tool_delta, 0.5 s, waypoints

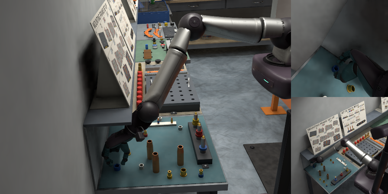R -148 718 914, -7 100 0, -100 -7 -1, 30, tips 15 24 124, 24 69 126, 7 69 125, -10 41 66, -21 39 59. Base. Camera 753, -3 45 89, 100 6 0

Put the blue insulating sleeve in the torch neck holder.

R499500515500500500499t500500500i500500500m500500500r500500499l500500500 B500500500
